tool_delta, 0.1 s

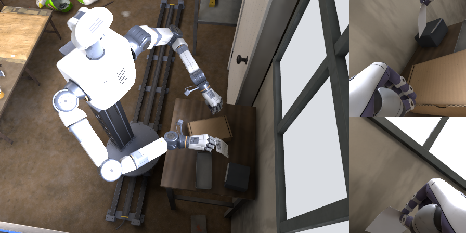R 164 1231 497, 81 58 -7, 57 -81 -11, 0, tips 15 42 123, 17 53 125, 6 45 63, -10 43 56, -22 42 51. L 175 1322 730, 18 96 -21, -63 27 73, 0, tips 15 -41 124, 21 -51 125, 4 -49 125, -13 -51 122, -27 -53 110. Base. Camera 1435, -3 88 47, 100 3 0

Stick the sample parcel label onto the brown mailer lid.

R547488493500510498501t501507497i501491497m500500500r500500500l500500500 L500500500500500500501t501496499i500503500m500500500 B500500500
